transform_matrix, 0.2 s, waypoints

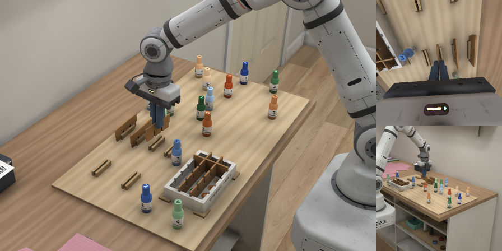R 577 156 87, 0 1 -100, 100 -7 0, 3. Camera -103 1093 894, 43 -69 -58, -84 -55 3
matrix: 0.067 0.998 -0.001 0.577 0.998 -0.067 0.006 0.156 0.006 -0.001 -1.000 0.087; gripper: 0.003

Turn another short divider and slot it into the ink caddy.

matrix: 0.231 0.973 0.000 0.570 0.973 -0.231 0.006 0.158 0.006 -0.001 -1.000 0.108; gripper: 0.000
